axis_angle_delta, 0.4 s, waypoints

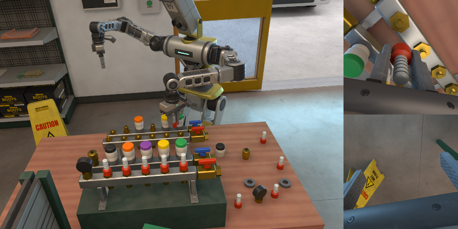R 320 -440 1099, 0 0 -100, 65 76 0, 110. L 519 213 1012, 0 0 -100, 98 -22 0, 28. Base. Camera 1384 872 1759, -67 -51 -54, -58 81 -5

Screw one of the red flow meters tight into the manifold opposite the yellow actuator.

right position: 0.0 0.0 0.0
left position: 3.7 -1.6 -1.2; rotation: 0.02 -0.01 1.00 12.8; gripper: 1.8
base: 0.0 0.0 0.0
